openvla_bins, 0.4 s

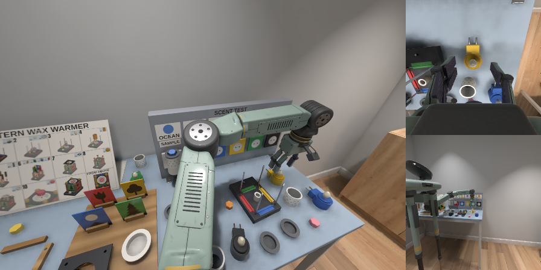R 336 128 573, -4 79 61, 96 -14 24, 72. Base. Camera 499, 0 -86 -51

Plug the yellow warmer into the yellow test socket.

127 168 151 129 128 128 145 128 128 128
